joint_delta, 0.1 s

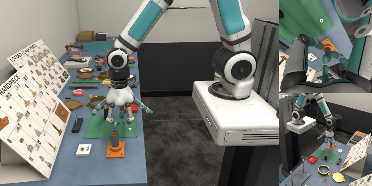R joints -2 14 129 0 37 -88, 458 16 96, 0 0 -100, -1 100 0, 28, tips 0 -23 133, 113 -36 129, 13 18 132, -13 18 132, -112 -36 129. Torso joints 695. Base. Camera 392 720 558, -1 -90 -44, -100 1 -1

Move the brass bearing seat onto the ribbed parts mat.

R455498462505542541501t500499500i500500500m500501500r500501500l501500501 B500500500
